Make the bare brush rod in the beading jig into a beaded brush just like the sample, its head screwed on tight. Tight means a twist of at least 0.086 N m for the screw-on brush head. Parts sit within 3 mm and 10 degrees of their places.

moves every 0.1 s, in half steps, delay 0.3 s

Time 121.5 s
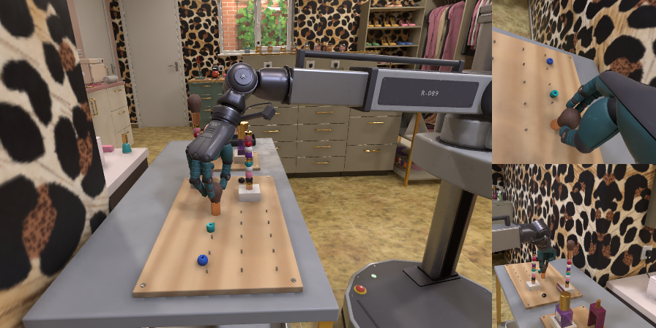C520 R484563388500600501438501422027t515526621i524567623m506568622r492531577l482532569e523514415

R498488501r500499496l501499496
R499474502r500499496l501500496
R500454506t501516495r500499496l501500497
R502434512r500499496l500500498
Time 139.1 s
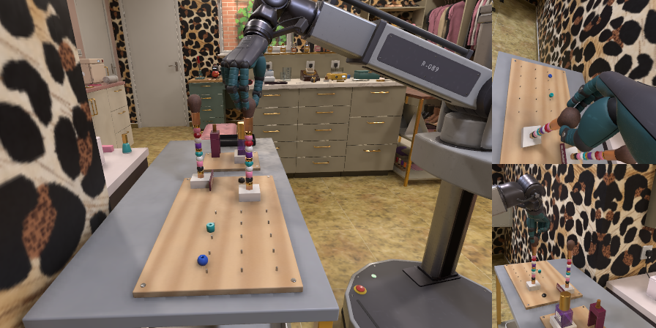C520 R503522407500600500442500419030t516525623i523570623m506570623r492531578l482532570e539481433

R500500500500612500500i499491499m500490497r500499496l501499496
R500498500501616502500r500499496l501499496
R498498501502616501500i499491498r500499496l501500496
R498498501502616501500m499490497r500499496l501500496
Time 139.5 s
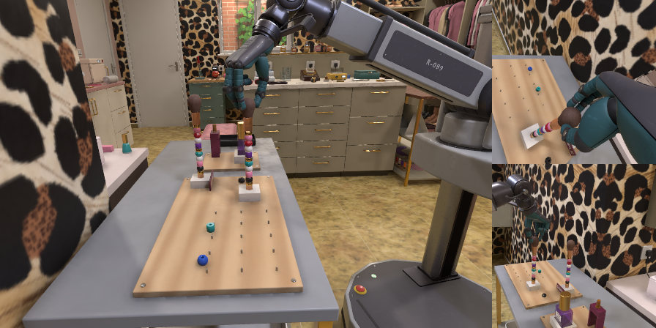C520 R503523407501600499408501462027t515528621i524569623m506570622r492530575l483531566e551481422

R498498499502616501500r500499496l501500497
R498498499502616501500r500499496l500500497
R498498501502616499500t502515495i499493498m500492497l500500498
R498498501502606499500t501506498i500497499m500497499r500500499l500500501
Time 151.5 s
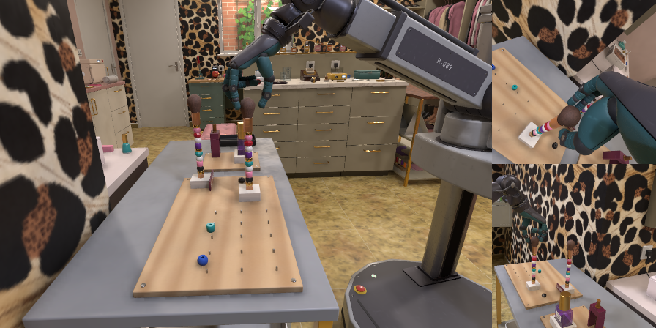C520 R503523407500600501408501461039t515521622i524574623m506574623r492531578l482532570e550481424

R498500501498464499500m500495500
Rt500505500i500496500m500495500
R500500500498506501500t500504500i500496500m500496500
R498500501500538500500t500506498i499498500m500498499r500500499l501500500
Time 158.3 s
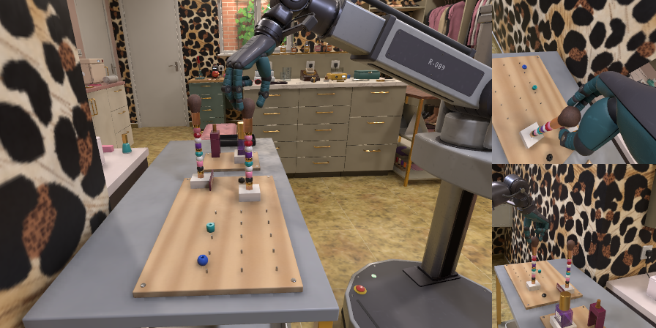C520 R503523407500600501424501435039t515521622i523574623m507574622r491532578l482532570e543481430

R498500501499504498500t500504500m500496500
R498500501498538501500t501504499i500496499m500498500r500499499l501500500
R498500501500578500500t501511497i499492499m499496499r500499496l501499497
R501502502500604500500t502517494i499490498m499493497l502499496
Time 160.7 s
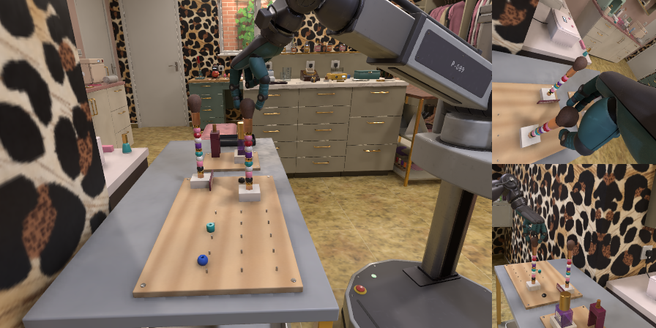C520 R503523407501600501413501550038t514521622i525573623m507574623r492530573l484530562e551481406

R499498502498384501500l500500504
R497498503498388499500r500500502
R496498501496394499500t500501500i500497500m500499500l500501502
R496500501496424499500t500505500i500493500m500495500
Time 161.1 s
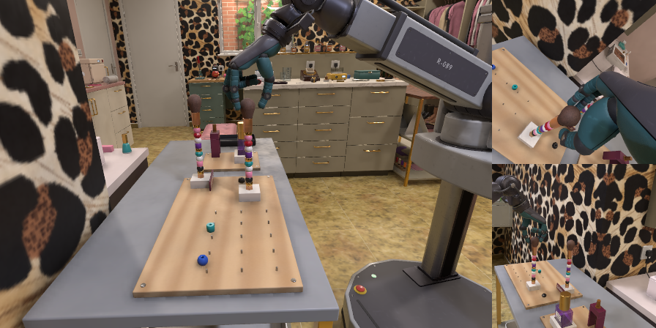C520 R503523407500600501408501460038t515521622i524574623m507574623r491532577l482531568e550482424

R496500501498464501500m500495500l500501501
Rt500505500m500495500r500500499
R500500500499504498500t501503499i500497499m500499499
R498500501499538498500t501510497i499493499m500496498r500499496l501500498
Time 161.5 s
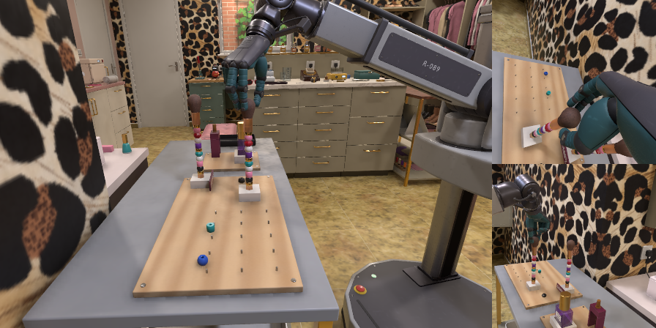C520 R503523407500600500441500419031t515524622i524569623m507571623r491531579l482532570e539481432

R498500501500578500500t502517495i499490498m499492497l501499496
R500500500500602500500t502519494i498489498m499491497r500499496l502499496
R500500500501612502500t502519494i498489497m499490497r500499496l502499496
R498500501501616502500r500499496l501500496
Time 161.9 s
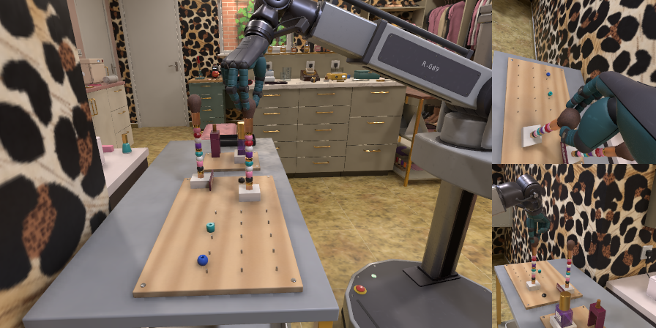C520 R503523407501600500429501430028t515526622i524567623m507569622r491531577l482532569e545481429

R498500501501616502500r500499496l501499496
R498498501501616502500t503519494r500499496l501499496
R498498499502616501500r500499496l501500497
R498498499502616501500i499489498r500499496
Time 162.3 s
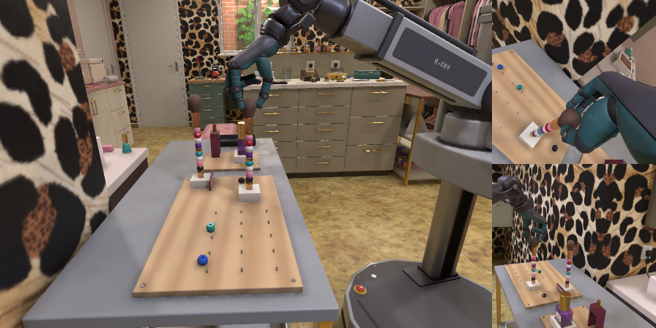C520 R503523407501600499401501513026t514526622i523566623m506568622r491530572l483531562e553482413

R498498501502616499500t502517495i499491499m500493498l500500499
R498498501502604499500t501507498i499496499m500497499r500500499
R496498501502590499500t500499500i500500499m500500499r500501502l500500501
R496498501502558499500i500500499m500500499
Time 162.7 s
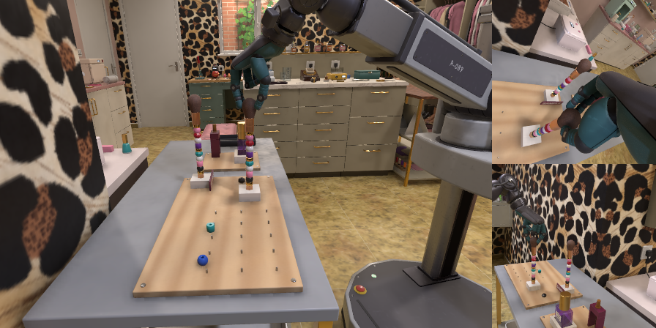C520 R503523407500600499442501581026t514526622i524566623m506568622r492528569l484530559e544481395

R498498501t501499500i500501500m500501500r500500501
R500500500501506498500
Rt501499500i499502500m500502500
Rt500497500i499504500m500503500
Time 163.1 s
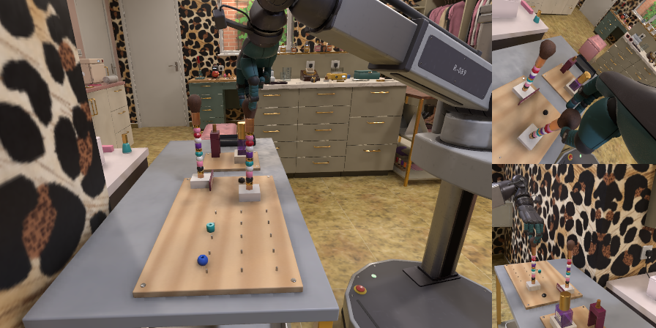C520 R503523407499600500481500598030t513524622i524568623m506569622r492529570l484530559e534480389

R499500502i500503500
Ri500503500r500501502l500500502
R499500502500498500500t501500500m500501500r500501503
R498500501500474500500t501500500r500501503l499501508
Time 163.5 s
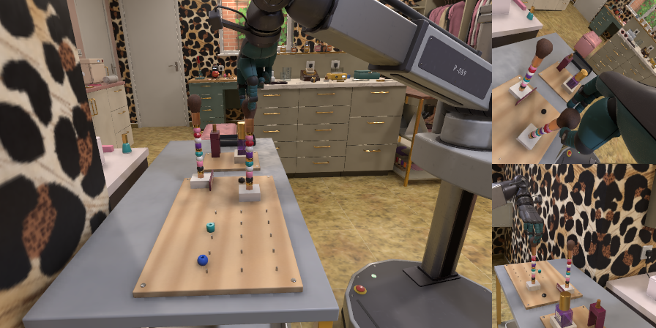C520 R503523407500600500482500598036t514521622i523572623m506572622r492529570l484530560e534480389

R498500501500442500500r500501505
R501500502500412500500i501501500m501501500r500501503l499500503
R499500504500394500500r500501503l500501503
R499500502498388501500l500502504
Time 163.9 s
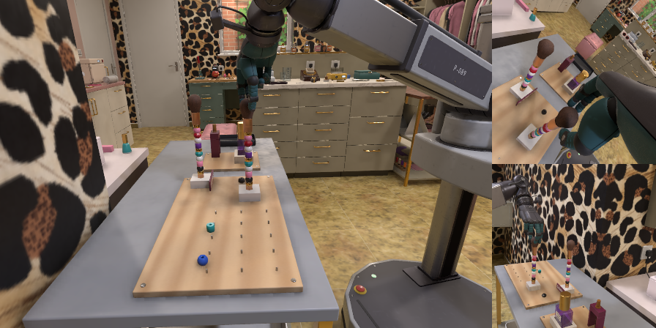C520 R503523407500600500470500595038t515521622i523573623m506573622r492530574l483530565e538480391

R499500502498384501500
R499500502499384502500
R499500502499384502500
R499500502498384501500
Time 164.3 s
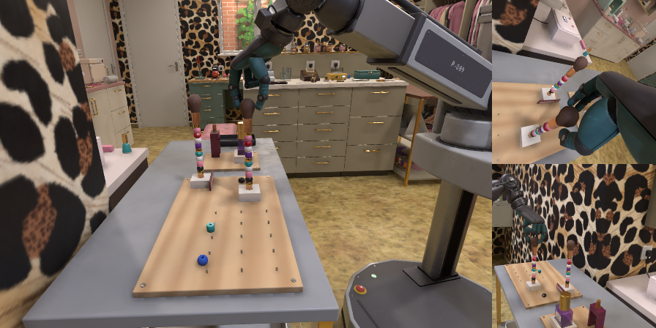C520 R503523407501600500413501550038t515521622i524574623m507574623r492531578l482532569e551481406

R497500503498384501500
R497498503498388501500
R497498503498394501500t500501500
R497502505496426499500t500504500i500496500m500496500
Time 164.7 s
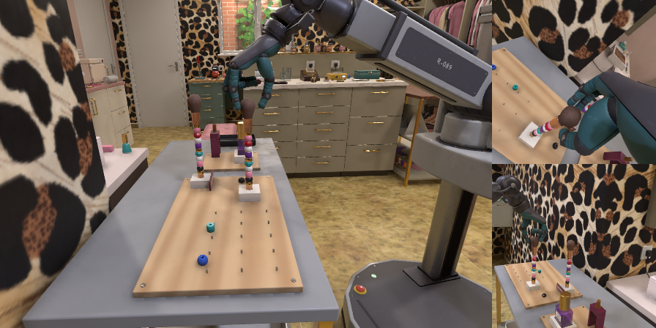C520 R503523407501600501405501469038t515521622i524574623m507574623r492531578l482532570e549482424

R497508505498462499500t500508500i500493500m500493500
R497508505i500490500m500490500
Rt500504500i500496500m500496500
Rt501504499i499500500m500499500
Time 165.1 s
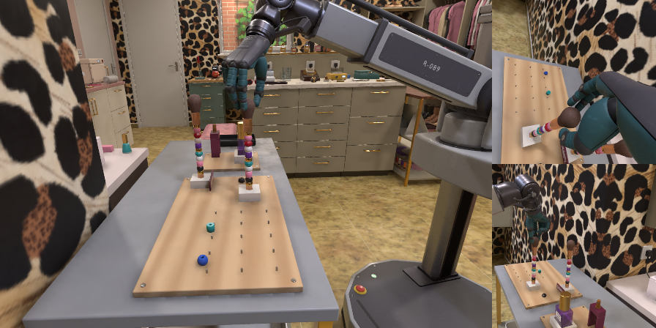C520 R503523407500600500441500419034t515523622i524572623m507572623r492531578l482532570e539482433

Rt502518494i498495498m499494497r500499497l500499498
Rt503529488i498487496m499487494r500499496l501499496
Rt504532485i498483495m499483493r500499496
R500500500500504500500t504531486i498483495r500499496l502499496
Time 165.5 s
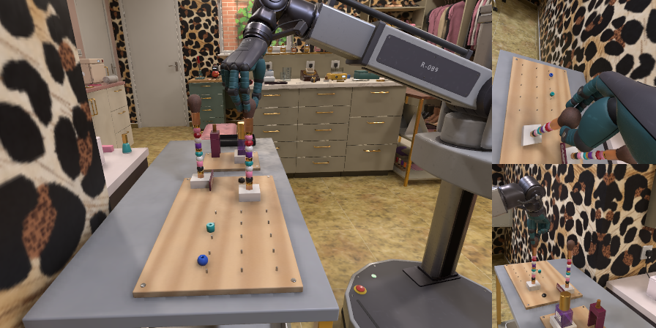C520 R503524408500600500443500418027t515526622i524568623m507568623r492531578l482532570e539482433

R500500500500518500500r500499496l501499496
R498500501500538500500t503530486r500499496l501499496
R498500501500560500500r500499496l501500496
R498500501500574500500i497484496r500499496l501500497
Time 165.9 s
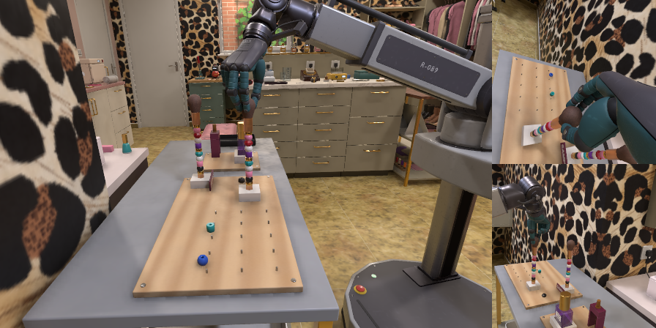C520 R503524408500600500441500419023t515529621i524567622m506568622r492530574l483531565e540482433

R500500500500580500500m499483493r500499496l500500497
R500500500500582500500r500499496
R498500501501582502500
R498498501501576502500r500500497l500501498
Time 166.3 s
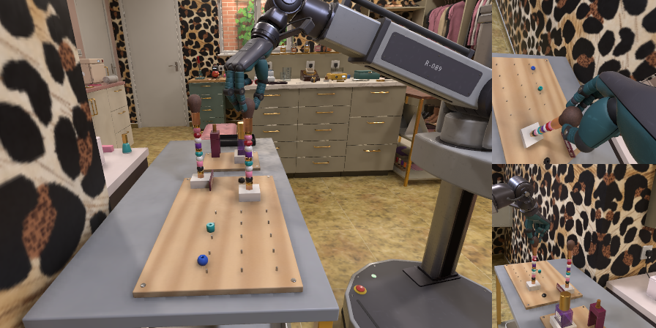C520 R503524408501600500412500452023t514529621i524567622m506568623r492529569l484530560e549482425

R498498501501562502500
R498498501501544502500
R499498502502524499500t506530487r500501498
R499498502502510499500
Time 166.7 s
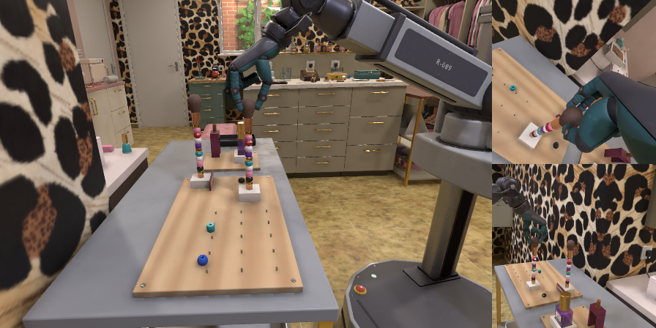C520 R503524407500600499400500505023t513529621i523567623m505568623r492528566l483531557e553483414

hold
hold
hold
hold
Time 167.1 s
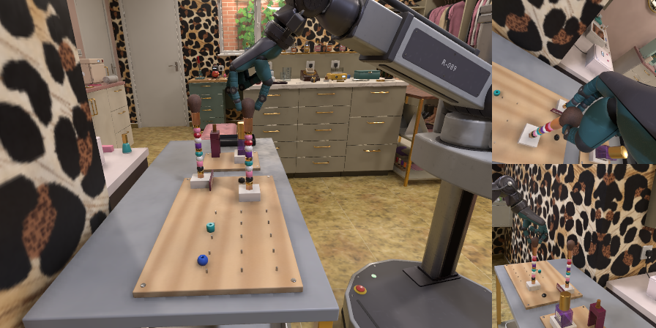C520 R503524408500600500402500521024t513529621i523567623m505568623r492529564l483531556e553483411

hold
hold
hold
R499498502500504500500
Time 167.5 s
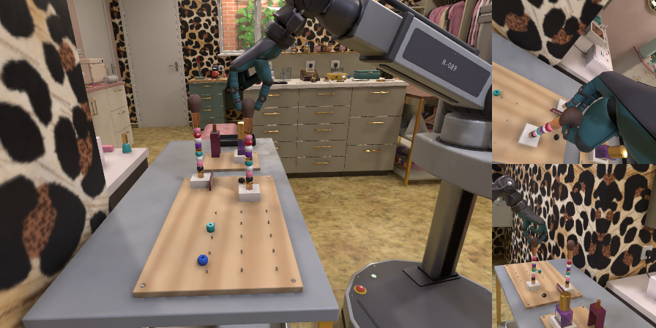C520 R503524408500600500402500520024t514529621i523567623m505568623r492529564l483531556e553483411

R499496502500516500500
R498496501500534500500
R498498501500556500500
R499498502500572500500
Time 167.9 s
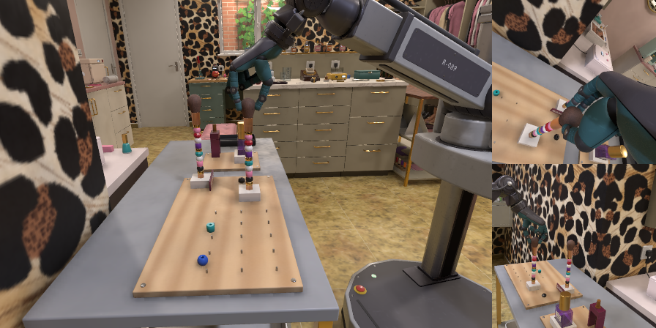C520 R503524408500600500403500523024t514529621i523567623m505568623r492529564l483531556e553483410

R498498501500580500500
R498498501500582500500
R498496501502582499500
R499498502502580499500
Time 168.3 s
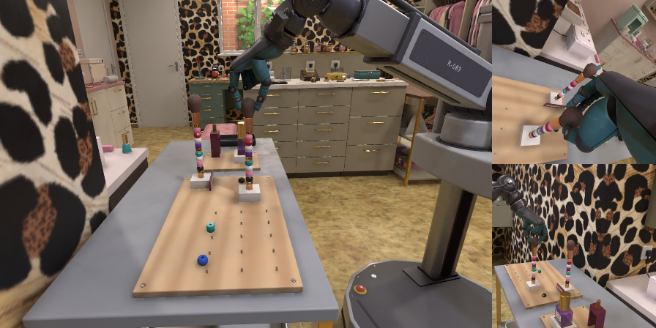C520 R503524408500600499420500560023t512529621i523567623m505568623r492529564l483531556e548482400

R499498502502564499500
R499498502501546498500
R499498502501528498500
Rt510530487m500481492r499500498
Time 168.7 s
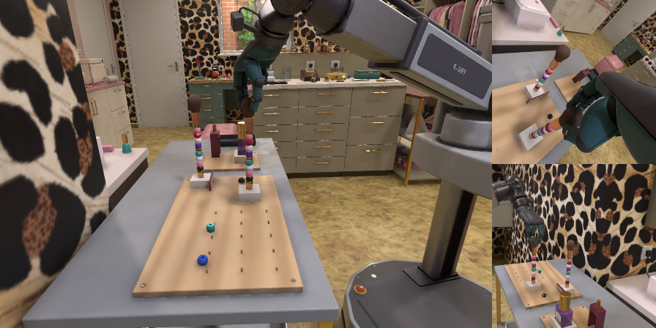C520 R503524408499600500465500594023t512529621i523567623m505568623r492529564l483531556e537481391

R501498502500504500500
hold
hold
R499498502500498500500t508524491i498488497m500486494r500500499
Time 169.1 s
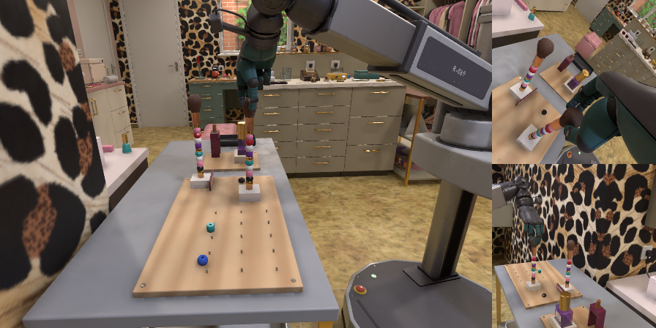C520 R503524408500600500481500598023t511529621i523566623m506568623r492529564l483531556e534481389

R499498502500496500500t503508498i499496499m500495498
R499498502500496500500t499500500i500501500m500501500r500501500
R499498502500494500500t498500500r499500500
R499498502502494499500t498500499m500501500r500500499
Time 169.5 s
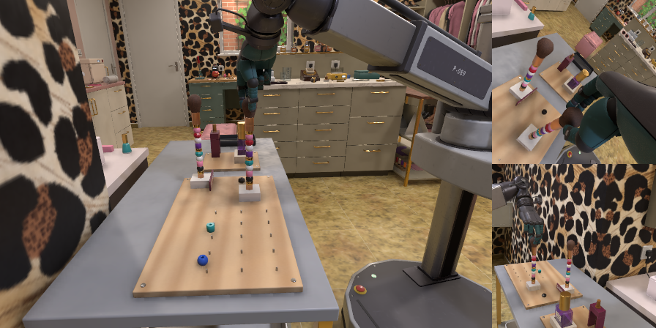C520 R503524408500600500480500598024t513529621i523567623m506568623r492529564l483531556e534481390

R501500502502490499500i500501500m500501500r500500499
R498500501500466500500t500498500i500503500m500503500r500500501l500500501
R498500501500436500500t502493500i500507500m500506500r500500503l500499504
R501500502500410500500t503493501l500499507
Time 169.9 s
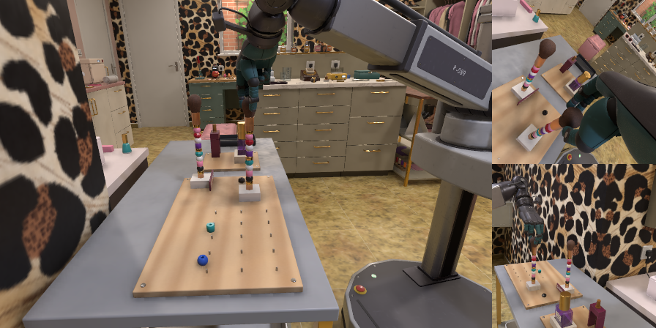C520 R503523408500600500476500597028t511526621i524568623m506570623r492529564l483531556e535481390

R501502502500396500500t503497500i500503500m500502500r500501509l500500505
R499500502498390501500t502500500m500499500l500501508
R499500502498386501500t501501500i500499500r499501506l500501507
R499500502498386501500r499502505l500502507
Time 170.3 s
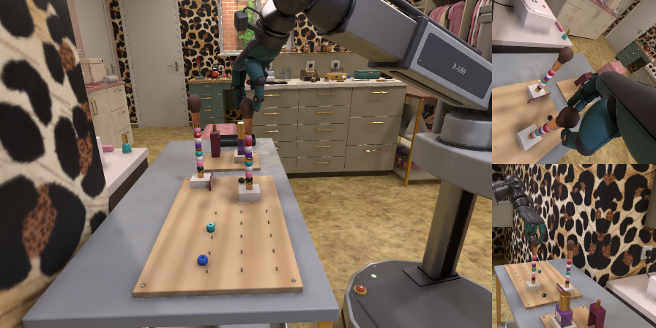C520 R503524408500600500433500574040t513520622i524575623m506576623r492529568l482530561e547482399

R499500502498388501500r500501503l500501502
R499500502498388501500l500501502
R499500502498388501500l500500502
R496500501496392501500
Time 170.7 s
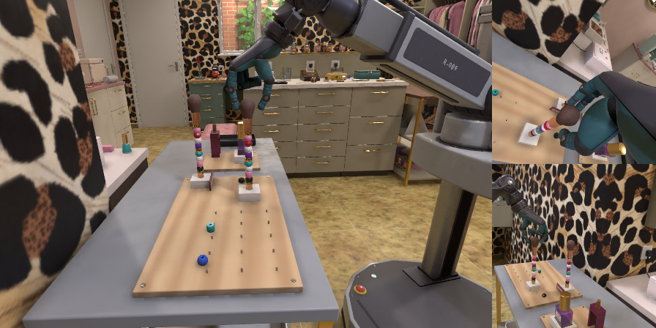C520 R503524408501600501400501503039t514521622i524574623m506575623r491531577l482532569e552482417

R496500501496400501500t500501500i500499500m500498500
R497500503498434501500t500505500i500496500m500495500
R499500502498470499500t500508500i500493500m500491500
Rt500506500i500491500m500495500
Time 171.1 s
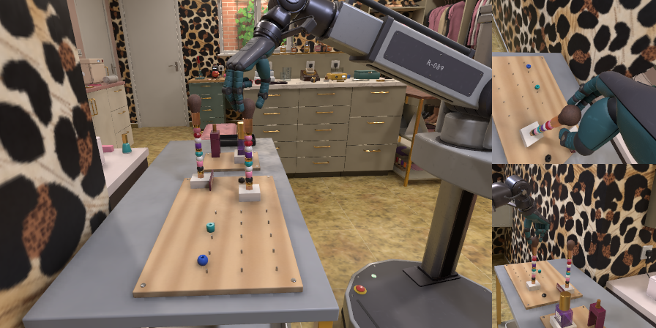C520 R503524408500600501427500432038t515521622i524574623m506574623r492531578l482532570e542482431

Rt501500500i500496500m500495500
Rt501507498i499499499m500496498
Rt502521493i499493498m500491496r500499497l501500497
Rt504532487i498486497m500486494r500499496l502499496
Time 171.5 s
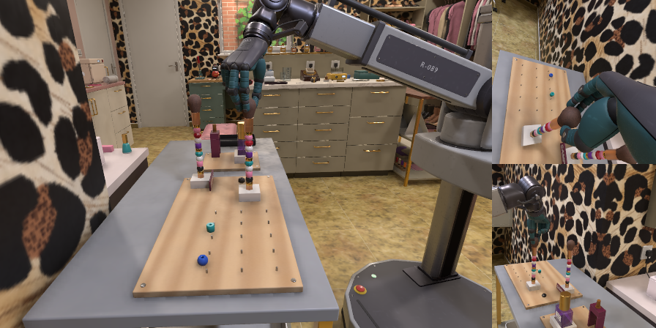C520 R503523408500600500443500418028t515525622i524568623m506568623r492531578l482532570e539482434

Rt504532486i498484496m500484493r500499496
R498500499t503532486i498483495m499482493r500499496l501499496
Ri498483495r500499496l501499496
Rr500499496l501499496
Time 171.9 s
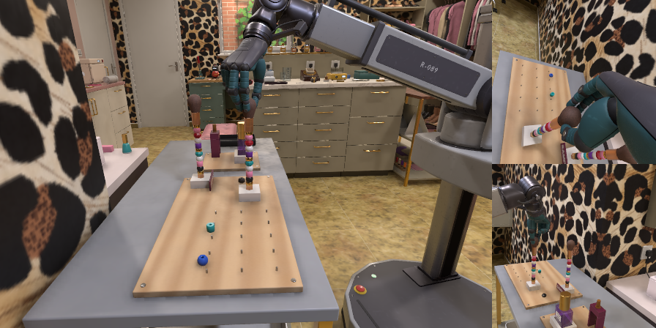C520 R503524408500600500443500418025t515528621i524568623m506567623r492530575l483531567e539482434

Rr500499496l501500496
Rr500499496l501500497
Rr500499496l501500498
R498500501500508500500t504532485r500499496l500500498
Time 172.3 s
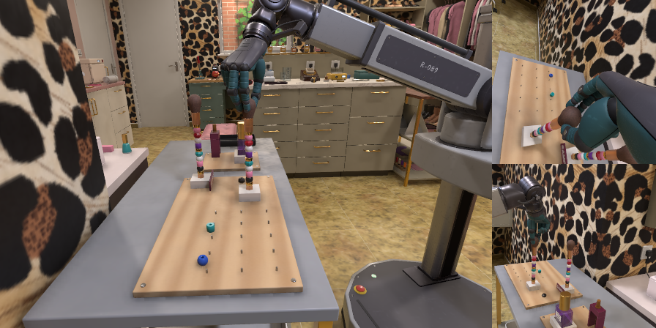C520 R503524408500600500443500418024t515528622i524567623m505566623r492529570l484530561e539482433

R498500501500522500500
R500500500500544500500
R500500500500566500500r500501498l500501499
R501500502500578500500
R501500502500582500500
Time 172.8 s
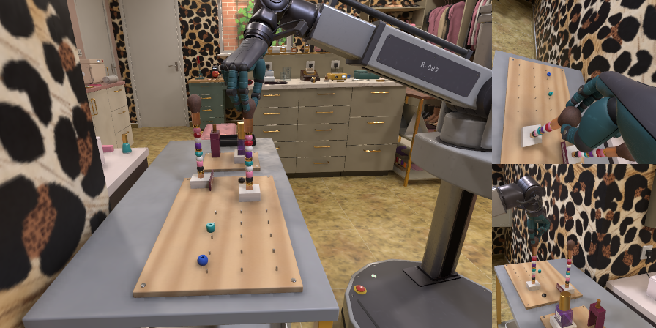C520 R503524408500600500435500424024t514528621i524567623m505567623r492528567l483530558e542482431

R499498502501584502500t510530487m500481492r499501498
R498498501502584501500
R499498502502574501500t514529487i496486496r500500498
R499498502502558501500t513528488r500500498
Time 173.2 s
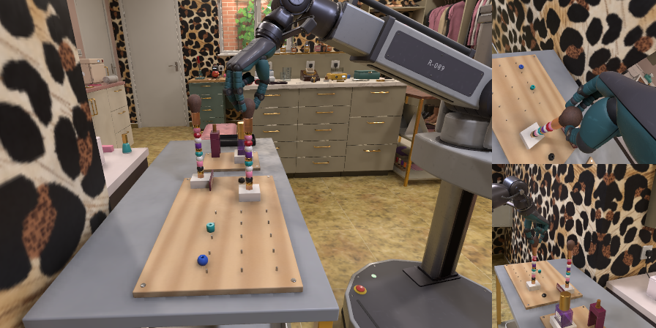C520 R503524407500600499403500476022t508530620i525565622m506568623r492529565l483531557e552483422

R499498502500540500500
R499498502500528500500m499483492
R499498502500518500500t510528488
R499498502m499484493
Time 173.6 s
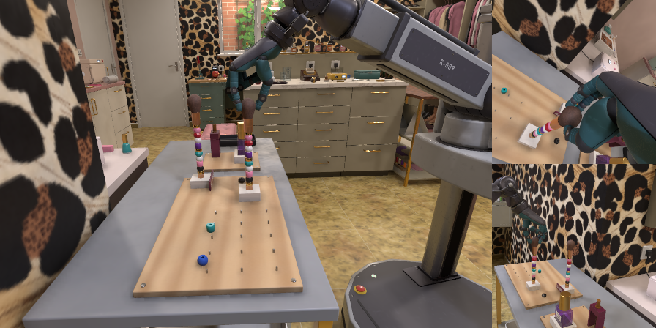C520 R503524407500600500401500516023t512529621i525567623m507567623r492529564l483531557e553483412

hold
hold
hold
R499498502502518499500t510529487m499483492
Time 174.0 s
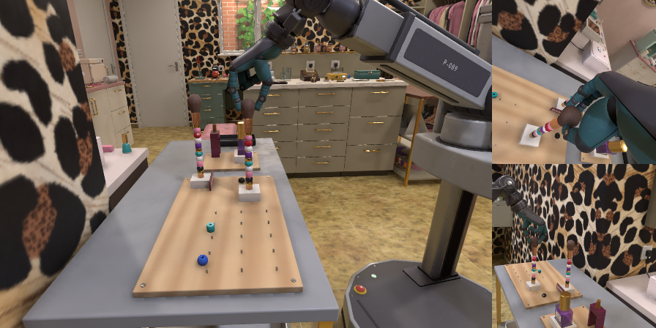C520 R503524407500600499403500526023t513529621i525567623m506567623r492529564l483531556e553483410

R499498502502536499500
R499498502500556500500
R501498502501572502500t508531486i497482495
R499498502501582502500
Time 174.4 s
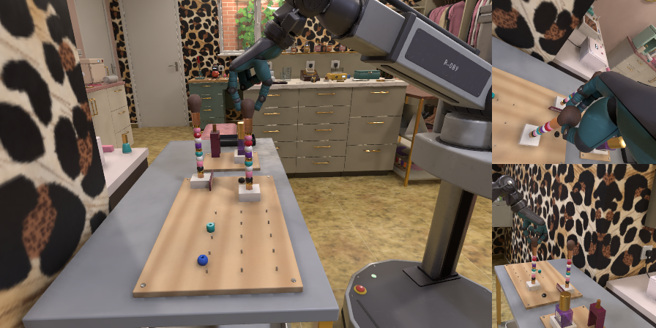C520 R503524407500600500407500537023t515529621i524568623m506566623r492529564l483531556e552482407

R498498501502582499500
R498498501502578499500i496481495
R499498502502572499500
R499498502500558500500
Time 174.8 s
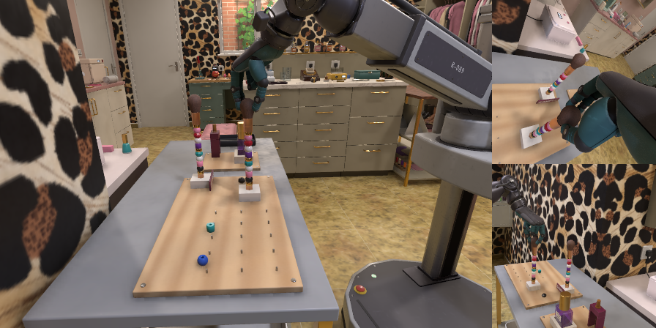C520 R503524407500600499440500580023t515529621i525567623m506566623r492529564l483531556e545482396

R499498502500544500500
R499498504501524498500t508530487i497482495m500484493
R499498504501510498500
hold
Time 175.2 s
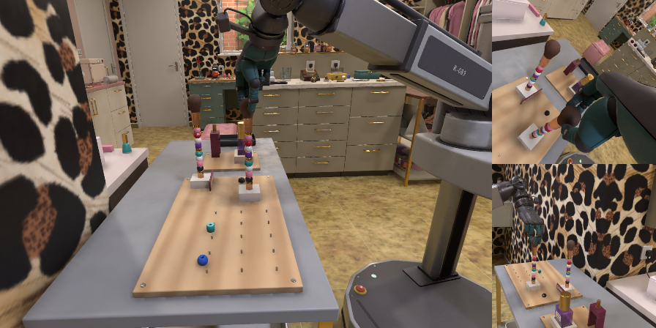C520 R503524407499600500478500598023t515529621i524567623m506566623r492529564l483531556e535481390

R499498502500500500500t508529487i497483495
Rt507522492i498487497m499488495
R499498504500496500500t502508498i499496499m500496499r500500499
R499498504500494500500t500499500i500501500m500501500r500500501
R499498502500494500500r499500500
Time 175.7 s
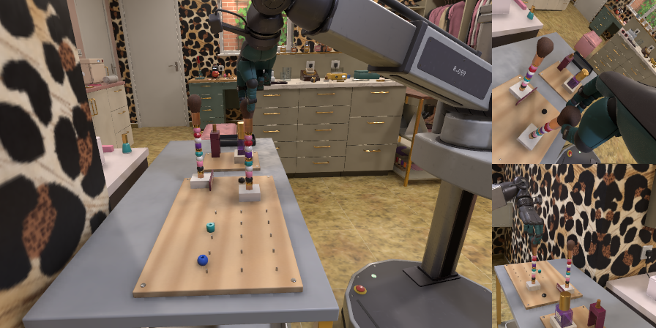C520 R503524407500600500482500598024t515528621i525567623m506566623r492529564l483531556e534481389

R499498502500494500500i500501500m500501500r500500499
R498500501500494500500t501500500r500500499
R498500501500490500500t501498500i499503500m500503500
R498500501499464498500t501494500i499507500m500506500r500500503l500500503
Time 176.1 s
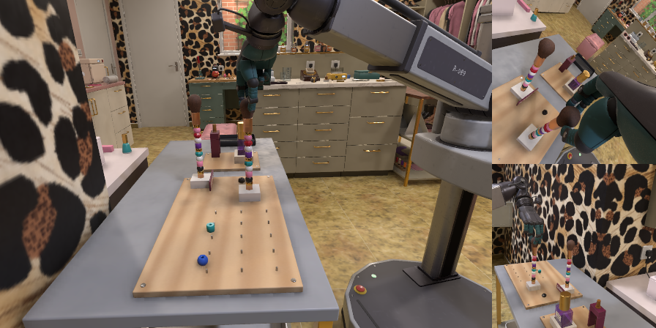C520 R503524408499600500478500598028t514526622i525569623m506568623r492529565l483531557e535481390

R499500502499436498500i499506500r499501507l500500505
R501500504500412500500t500497500i500502500r499501505l500501510
R501502502500396500500i500499500r500500503l500500506
R499502502500388500500t500501500i500498500r500501503
